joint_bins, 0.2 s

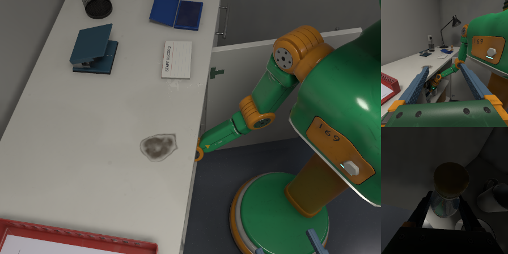R joints 5 3 19 52 -139 19 -49, 417 -261 110, 69 -3 -72, -7 -100 -3, 58. L joints 40 46 -30 89 -38 89 -71, 311 68 536, -30 -95 -7, -95 30 5, 80. Torso joints 702. Camera 480 46 1113, -27 -38 -89, -81 59 -1

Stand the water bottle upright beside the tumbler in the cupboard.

129 128 128 127 128 128 128 171 129 127 128 127 128 128 128 255 128
